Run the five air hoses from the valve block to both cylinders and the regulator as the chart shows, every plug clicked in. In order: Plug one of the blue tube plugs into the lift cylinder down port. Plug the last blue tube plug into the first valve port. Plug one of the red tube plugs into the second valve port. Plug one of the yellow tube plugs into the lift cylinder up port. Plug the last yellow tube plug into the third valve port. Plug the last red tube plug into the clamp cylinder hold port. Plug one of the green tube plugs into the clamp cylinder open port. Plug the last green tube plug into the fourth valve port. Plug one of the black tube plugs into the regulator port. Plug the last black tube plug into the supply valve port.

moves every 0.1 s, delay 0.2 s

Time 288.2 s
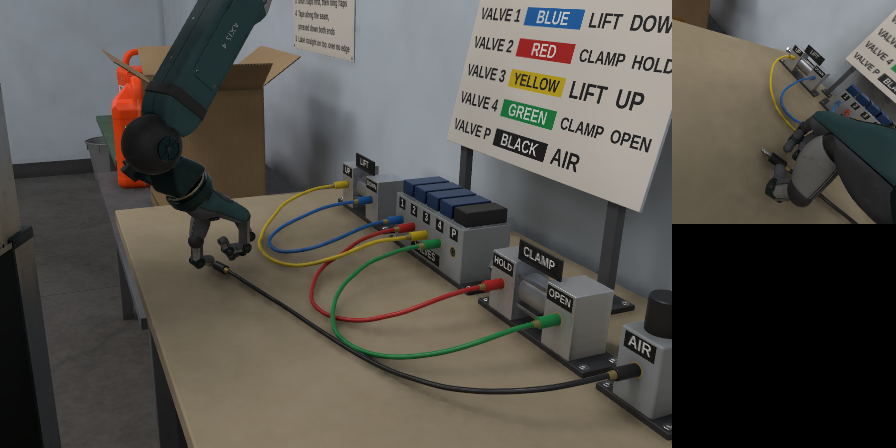C519 R459600494493599508577500564013t517527606i517566608m506544574e475474505

R500504500
R500503500i500495500
Rt500502500i500495500
Ri500495500
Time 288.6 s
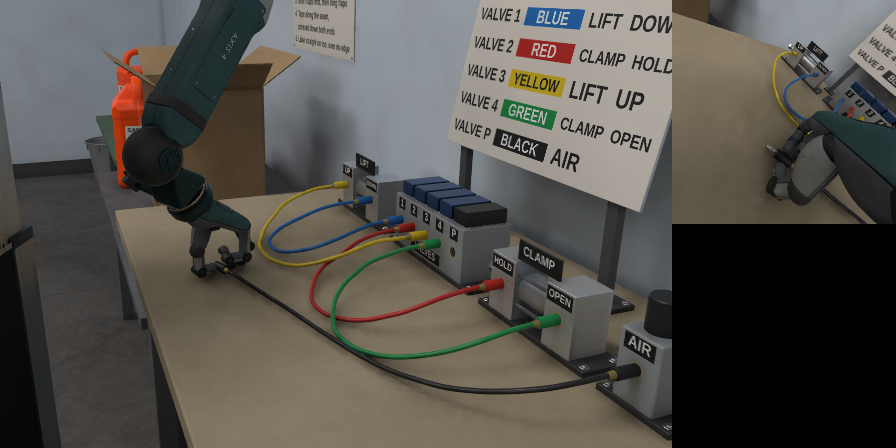C519 R459602494493599508577500564007t517531607i518562608m506544574e475476505

Rt500502500i500495500
Rt500499500i500499500
Rt501506496i501493496m500500499
Rt502514492i503487491m500500497
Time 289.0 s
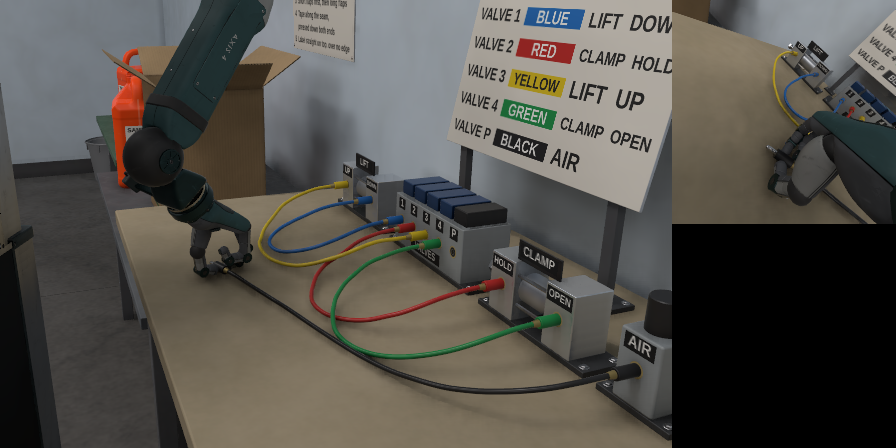C519 R459603495493599508577500564004t517532607i518558608m506544574e475476505

Rt503519489i504482488
Rm500500497
Rt502519490i504482489m500500497
Rm500500497
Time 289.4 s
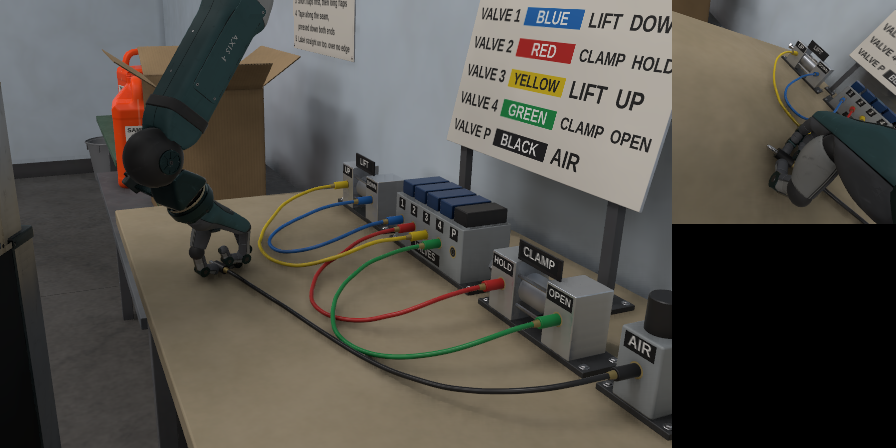C519 R459603494493599508577500564001t518535605i519557606m506544571e475476504

R500498500t502518490m500500497
R500491500m500500497
R501482499500501501500
R506472498501507504500m500500497
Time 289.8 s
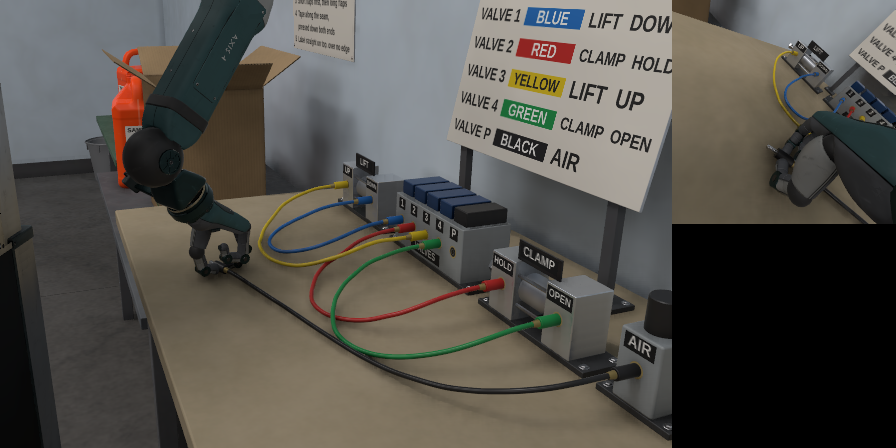C519 R459602494493599508577500564000t517535605i519557607m506544568e475475505

R513467497501514507500
R522465495501520510500
R529467494502525512500m500501498
R534473492502528513500
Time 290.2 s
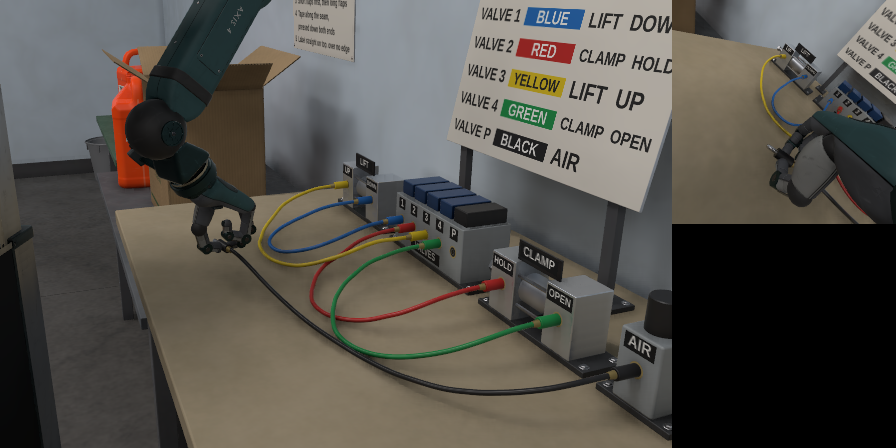C519 R462591494488599510584505554000t517535605i519557607m506544564e482461502

R536480491502529513500
R538486490502530513500
R539491490503530512500
R539495489502529512500
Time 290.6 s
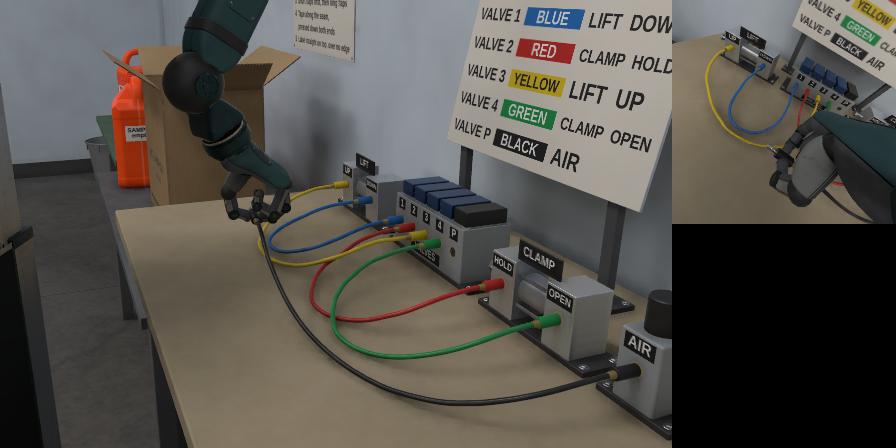C519 R475580492476595521596521517001t517535605i519557607m506545563e491443491

R539497489502529512500
R540498488502530512500
R541499488502530512500
R542500488502529512500
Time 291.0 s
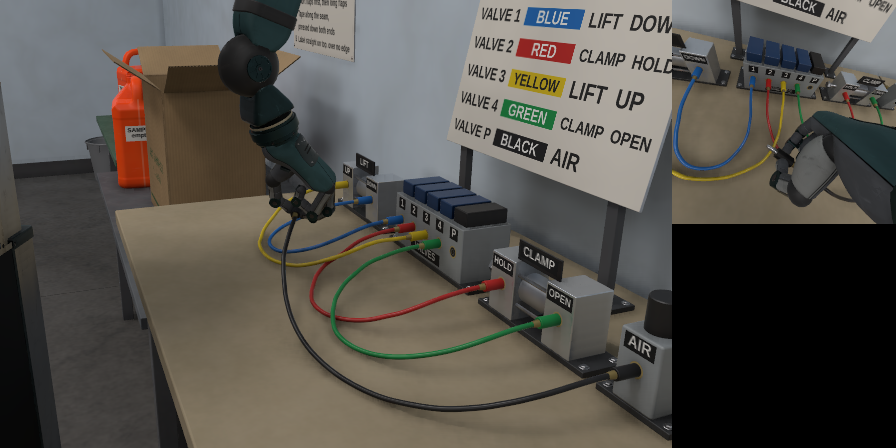C519 R490578489472589536590538478001t517535605i519557607m506545563e495435480

R542502488501529512500
R543503488501529512500
R544505488500528511500
R545509488500527510500
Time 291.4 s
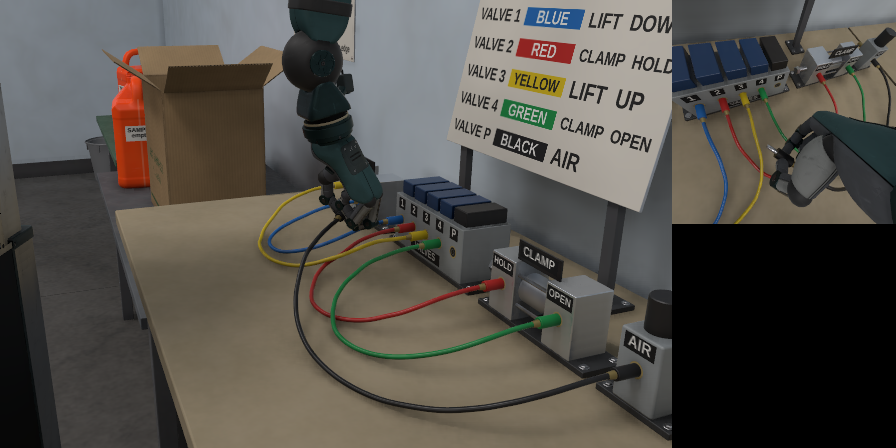C519 R507578485475583550565552445001t517535605i519557607m506545563e498432471

R544514489500525509500
R538520493499520508500
R529523498499514506500
R518522502500508503500
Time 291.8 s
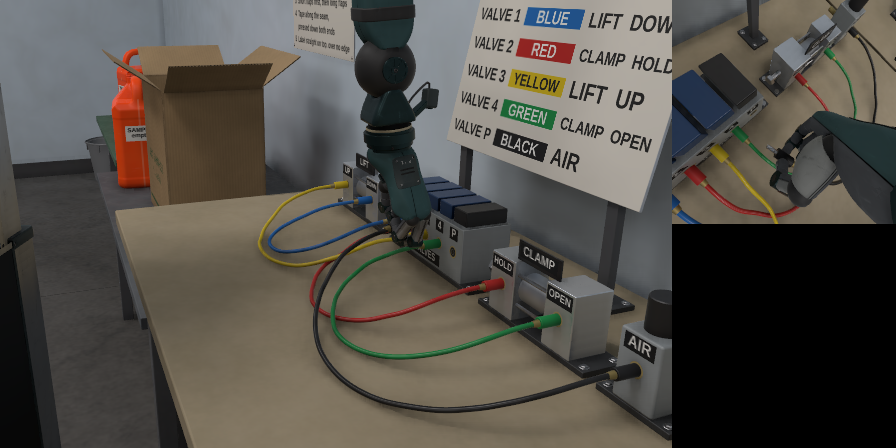C519 R526583482484580558533559427001t517535605i519557607m506545563e502440465

R511517503500504501500
R505509502
hold
R500500500
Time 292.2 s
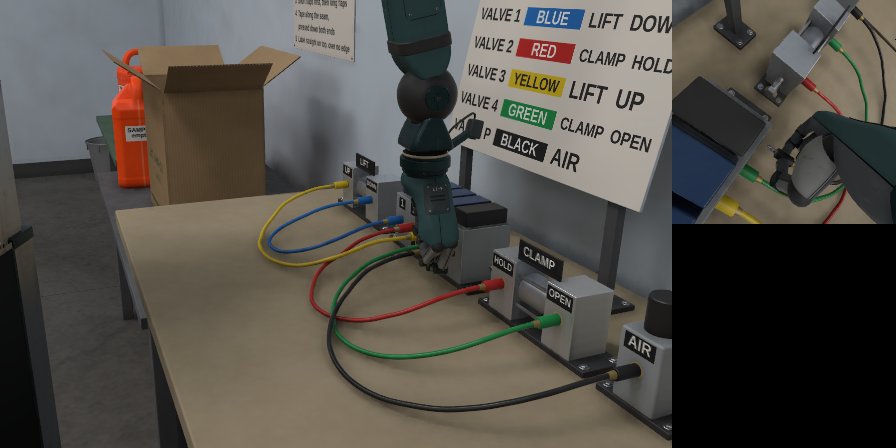C519 R533591482486580559522560423001t517535605i519557607m506545563e502449465

hold
Rt503518490i504481487
hold
hold
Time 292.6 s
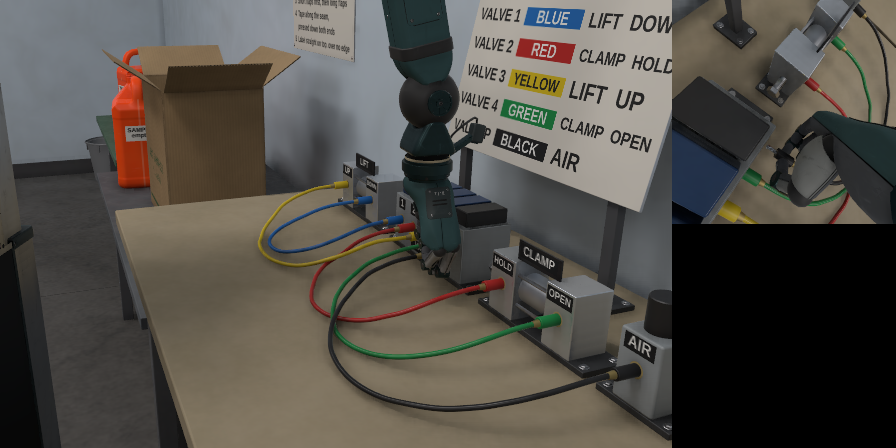C519 R533591482486580559522560423001t517535605i519557607m506545563e502449465

hold
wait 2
R502500500500501500500
R504501501500502501500
R505501502
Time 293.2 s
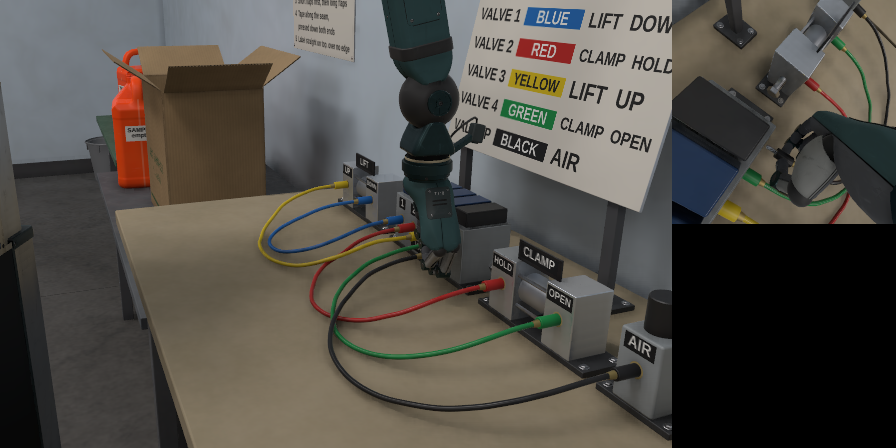C519 R533591482486580559522560423001t517535605i519557607m506545563e502449465

R505501502
R505500502
R504500501
R503500501
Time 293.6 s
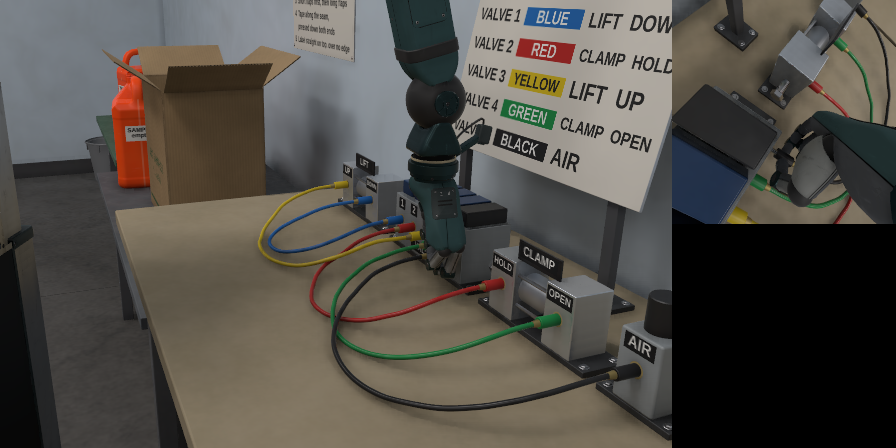C519 R536592483487580559520560423001t517535605i519557607m506545563e502450466

R503500501
hold
hold
hold
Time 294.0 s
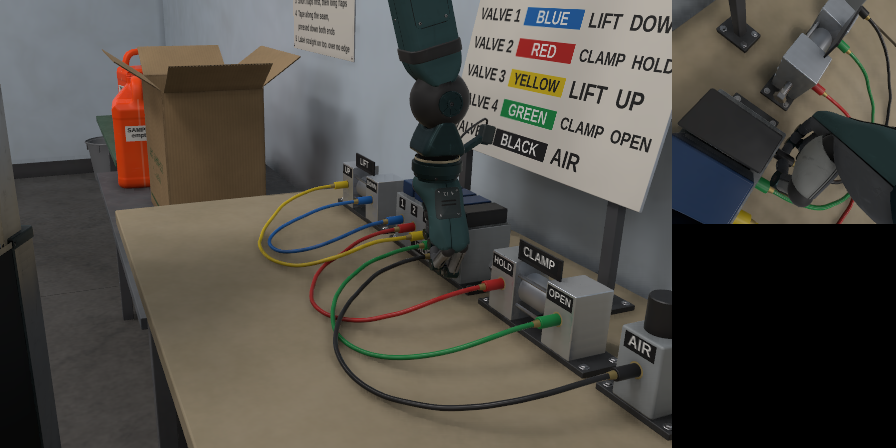C519 R536592483487580559520560423001t517535605i519557607m506545563e502450466

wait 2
R499499499
R496499498
R494500497t504517491
R493500497
hold
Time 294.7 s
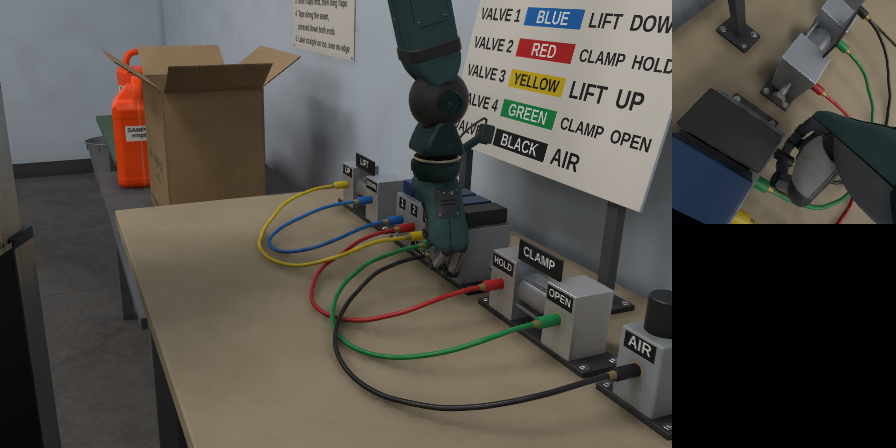C519 R536591483487580559521560423001t517535605i519557607m506545563e502450465

hold
R499500500
hold
hold
hold
